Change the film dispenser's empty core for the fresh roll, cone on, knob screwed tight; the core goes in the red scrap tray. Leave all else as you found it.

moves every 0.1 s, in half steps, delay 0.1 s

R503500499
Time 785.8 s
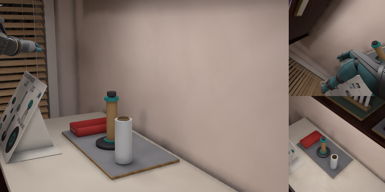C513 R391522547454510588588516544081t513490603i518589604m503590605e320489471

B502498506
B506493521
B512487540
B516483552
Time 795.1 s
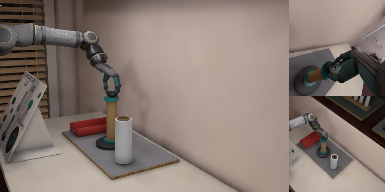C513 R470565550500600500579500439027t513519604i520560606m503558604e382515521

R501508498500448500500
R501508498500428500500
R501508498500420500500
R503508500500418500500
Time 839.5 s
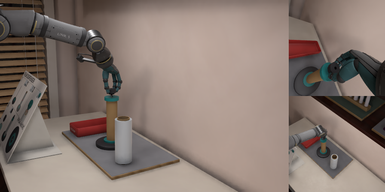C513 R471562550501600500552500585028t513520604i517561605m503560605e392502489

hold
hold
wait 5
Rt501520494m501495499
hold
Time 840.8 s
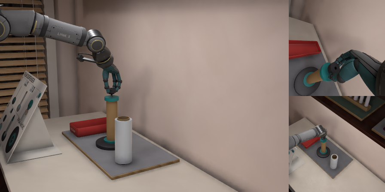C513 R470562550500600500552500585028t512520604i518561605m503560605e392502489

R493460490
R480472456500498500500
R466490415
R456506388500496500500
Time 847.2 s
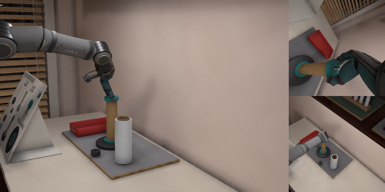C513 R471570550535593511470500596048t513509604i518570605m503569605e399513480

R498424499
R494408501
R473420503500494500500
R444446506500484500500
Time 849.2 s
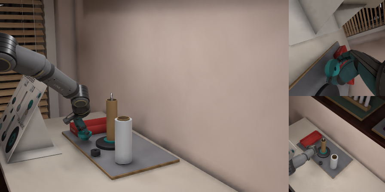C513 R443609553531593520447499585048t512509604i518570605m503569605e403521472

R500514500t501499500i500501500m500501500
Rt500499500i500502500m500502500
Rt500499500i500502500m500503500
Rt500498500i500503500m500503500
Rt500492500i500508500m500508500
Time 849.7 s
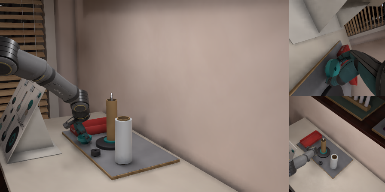C513 R443612553531593520447500585053t513506604i518572605m503571605e403524473

Ri500507500m500508500
Rt500495500i500504500
hold
Re496482519
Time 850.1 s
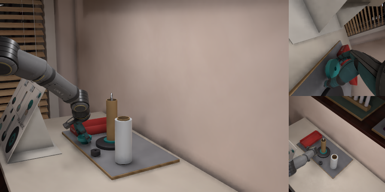C513 R443612553531593520447500585067t513499604i518579605m503579605e403524473

Re492470534
Re489462549
R500500500e487464552
Re484466555
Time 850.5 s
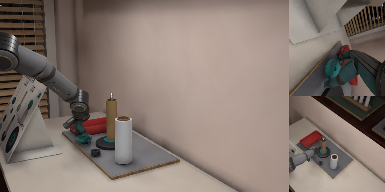C513 R443612553531593520447500585068t512499604i518580605m503580605e403520477

Re483468557
Re481470560
Re478474563
Re476480567
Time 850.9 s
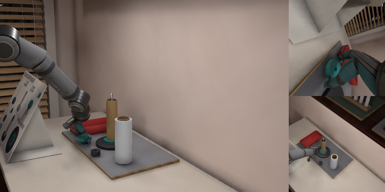C513 R443612553531593520447500585068t512499604i518580605m503580605e400515486

Re477484562
hold
hold
R501498498
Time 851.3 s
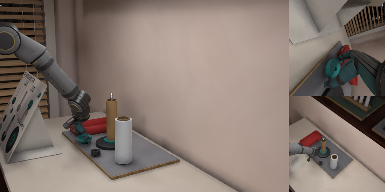C513 R443612553531593520447500585068t512499604i518580605m503580605e396512496

hold
hold
hold
R498464496500502503500
R496428492502508504500t500503500i500497500m500498500
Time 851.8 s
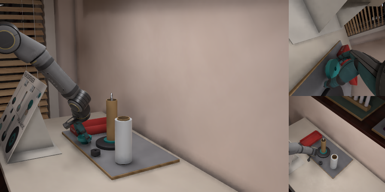C513 R443612553531593520447500585068t512499604i518580605m503580605e396512497

R490406480506516512500t500505500i500495500m500495500
R484408468511526518500
R479416457514534525500t500505500i500497500m500498499
R477418453515538526500t500501500i500499500m500499500
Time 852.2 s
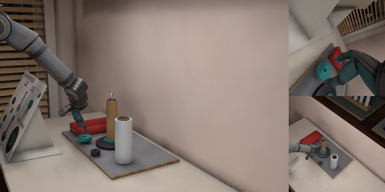C513 R441598549526594520456493589059t513503604i518575605m503575605e391503493

R476420452516538529500
R477420453516538529500
R477420453518538530500
R480422453517538527500
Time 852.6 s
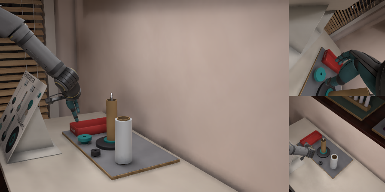C513 R437586543518596524476481595058t513504604i518574605m503575605e384493486

R483428455517538527500
R488436459519538529500
R493446465520536530500
R500454470520534530500
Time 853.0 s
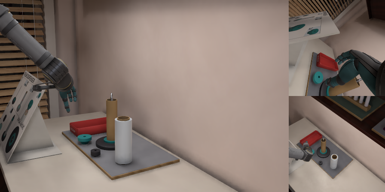C513 R434572535507595531505468595058t513504604i518574605m503575605e375486482

R506462475522532531500
R513470479522532531500
R519482484525532531500
R524490491525532531500
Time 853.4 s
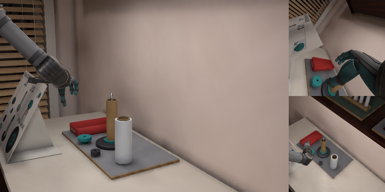C513 R434566531499591541526461588058t513504604i518574605m503575605e372484479

R531500495528530530500
R536506499528530530500
R539512501528528530500
R542512501528530530500
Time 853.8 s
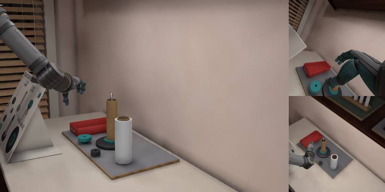C513 R438565531492583555548455576058t513504604i518574605m503575605e375486478

R540514502528530530500e536528499
R540514502528530530500
R539514504528530530500
R540514502529530529500
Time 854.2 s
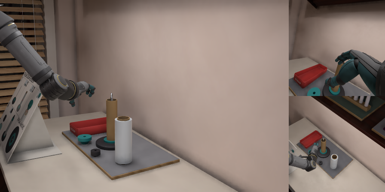C513 R446567532488570570569455556058t513504604i518574605m503575605e381491477

R538514503529530529500
R538514503529530529500
R538514503528528530500
R539514504529528531500
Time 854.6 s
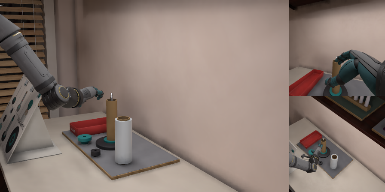C513 R451569532490558581583460539058t513504604i518574605m503575605e386495476

R539514504529530531500
R538516503528530530500
R536516504528530530500
R536514504528530530500
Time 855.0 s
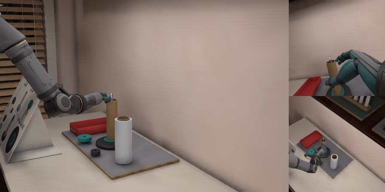C513 R459571534496540591595473516058t513504604i518574605m503575605e390499475

R536514504528530530500
R537514507528530530500
R536514512527528527500
R533514519524526525500
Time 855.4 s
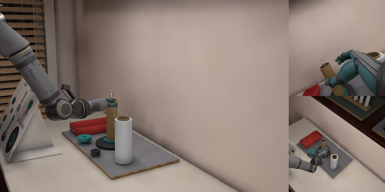C513 R464573534505527596599487499058t513504604i518574605m503575605e393503475

R523510517517518517500
hold
R503502502
hold
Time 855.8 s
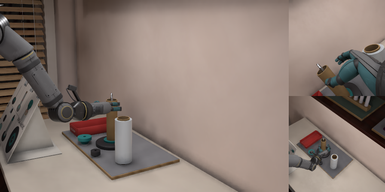C513 R469574537513517598599500487058t513504604i518574605m503575605e395506476

hold
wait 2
R505504531
R509510562
R510512574
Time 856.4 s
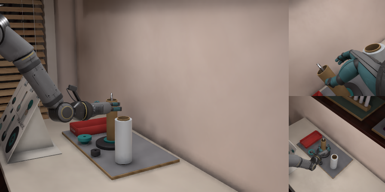C513 R469575539514517598599500486058t513504604i518574605m503575605e395506477

R508510563t500503500i500497500m500497500
R504506538t500508500i500492500m500492500
R502504521t500512500i500488500m500488500
Rt500511500i500488500m500488500
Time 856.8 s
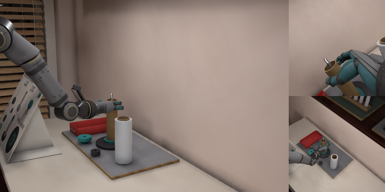C513 R470577549513517598599500486048t513509605i518569605m503570605e397509482

Rt500510500i500488500m500488500
Rt500502500i500498500m500500499
Rt501511498i499495498m500499498
Rt501520496i499491497m500497498
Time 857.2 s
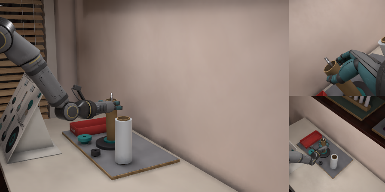C513 R470577550513517598599500486038t513512605i518563606m503563606e398510482

Rt501520495i499488497m501494498
Rt501521495i499485497m501491498
hold
R500474500
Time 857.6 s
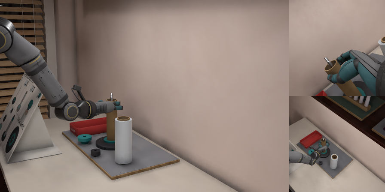C513 R470577550513517598599500486036t513515604i518563605m504564605e398510482

R500430500
R501384498
R501360498
R500354500
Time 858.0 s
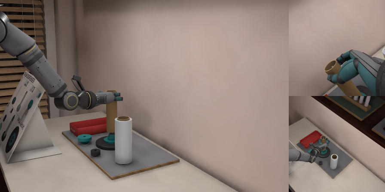C513 R471565550514517598599500486035t513515604i517562605m504563605e394504482

R500354500
R500354500e431438486
R498356499
R495372504498496496500
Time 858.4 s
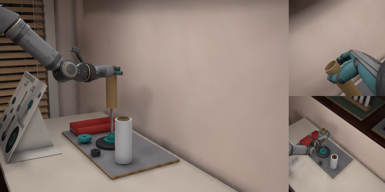C513 R470541550514517598599500486035t513515604i517562605m504563605e382491480

R487398511494490491500
R476436522490482483500
R466472530485476477500
R460498538483470473500
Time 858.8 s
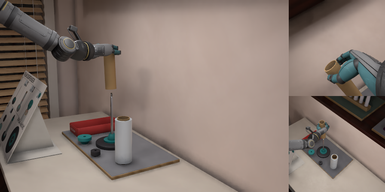C513 R468525552509520598600494492035t513515604i517562605m504563605e374486479

R456510540480466470500
R456514540480466470500
R456516540481466469500
R456520540481466469500
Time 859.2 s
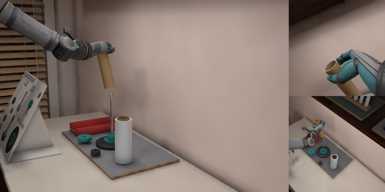C513 R461527557497529596597479510035t513515604i517562605m504563605e374486480

R461524536481466469500
R465530531480466470500
R470536528480466470500
R474544525478466469500
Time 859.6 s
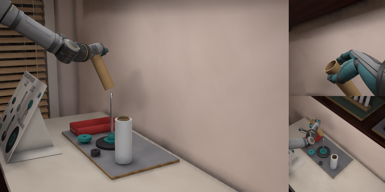C513 R453532564484543589587463533035t513515604i517562605m504563605e377487481

R477550521478466469500
R480554520480466470500
R483556517480466470500
R484558515480466470500
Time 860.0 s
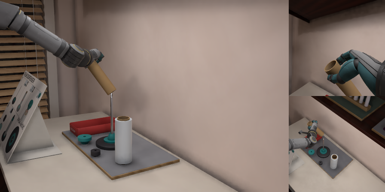C513 R449540568476557579571454554035t513515604i517562605m504563605e381491483

R484558515481466469500
R484558515481466469500
R483558517481466469500
R484560515478468469500
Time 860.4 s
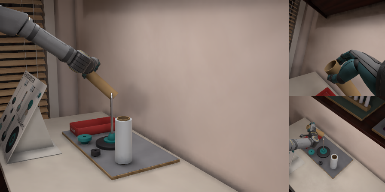C513 R446551570474569567550450571035t513515604i517562605m504563605e387496485

R483560517478468469500
R483560517478468469500
R483558517480466470500
R483558517481466469500i500486497m499493498
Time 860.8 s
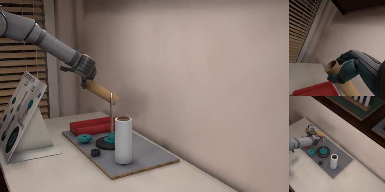C513 R443561572476581553526453584035t513515604i517562605m504563605e390500489

R483560517481466469500
R481560516481468469500
R481560516478468469500
R480560517478468469500
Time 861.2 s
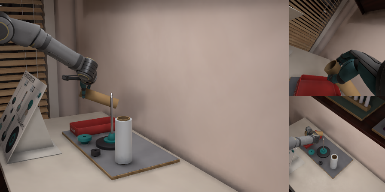C513 R440572575482590539501460592035t513515604i518562605m502563605e392505494

R481560516478466469500
R481560516481466469500
R481560516481466469500
R478560516480468470500
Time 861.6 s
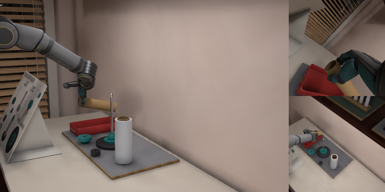C513 R437582577493596526477473594035t513515604i518562605m502563605e393508500

R478560516478468469500
R478560516478466469500
R481562516479466467500
R483550513485472474500
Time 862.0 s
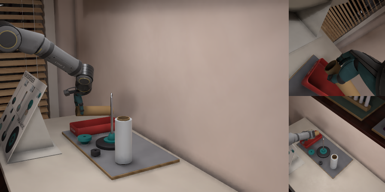C513 R434593579507599514456490589035t513515604i518562605m502563605e392512506

R490530507
hold
R498502499498498499500
hold
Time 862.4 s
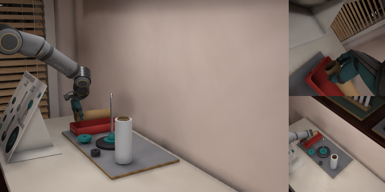C513 R433598581515598510447499585035t513515604i518562605m502563605e391514510

hold
hold
hold
R503532500
R504562498
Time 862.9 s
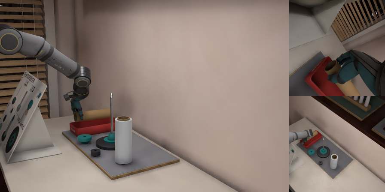C513 R432598581514599509447500585035t513515604i518562605m502563605e391514510

R504576498
R503562500t501516497i500489498m501495499
R501536498t500505500i500496500m500498500
R500518500t500499500i500501500m500501500
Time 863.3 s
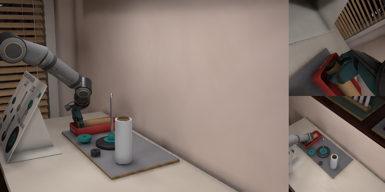C513 R433609581514599509447500585036t513515604i518563605m503563605e393521511

Rt500499500i500501500
Rt500499500i500502500m500502500
Rt500499500i500502500m500502500
Rt500496500i500505500m500505500
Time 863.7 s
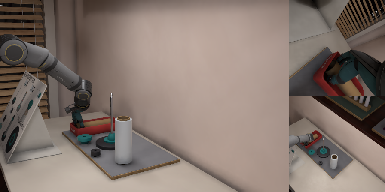C513 R433611581514599509447500585041t512512605i518565606m503565605e394522511

Rt500497500i500504500m500504500
hold
Rm501501500
R498482496500502500500m501500500
R497446490t501500500
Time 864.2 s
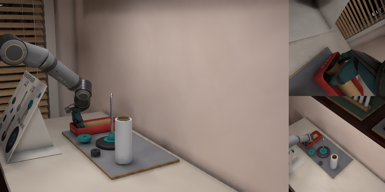C513 R433611581514598509447500585048t512509605i518569606m503569605e394522511

R503408482500506497500t500496500i500505500m500505500
R521386471501514496500t500490500i500511500m500510500
R539380457501522496500t500487500i500513500m500513500
R553384445501528496500
